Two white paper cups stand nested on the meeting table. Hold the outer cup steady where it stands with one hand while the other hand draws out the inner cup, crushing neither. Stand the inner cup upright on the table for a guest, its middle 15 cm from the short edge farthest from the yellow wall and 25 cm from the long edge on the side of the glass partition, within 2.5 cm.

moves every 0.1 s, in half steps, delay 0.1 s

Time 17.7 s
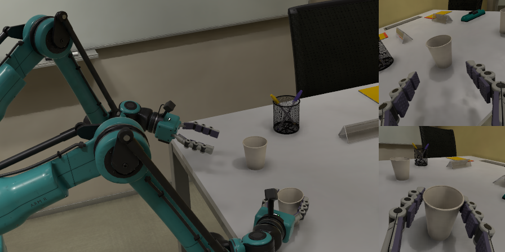C527 R550715569537513592591513462062e463634496 L504713647593531482481500402085e405617618

hold
R499498498
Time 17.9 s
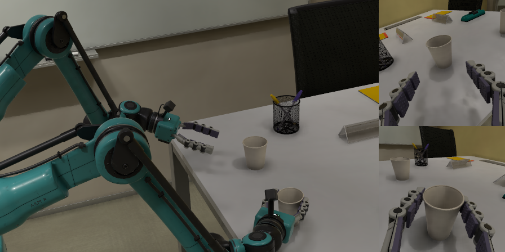C527 R550715569537513592591514462062e464634496 L503713647593531482481500402085e405617618

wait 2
R499498498500500500531
hold
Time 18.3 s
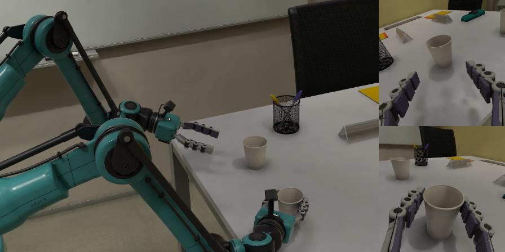C527 R550715569537513592591514462062e464634496 L504713647593531482481500402085e405617618

hold
R499496498
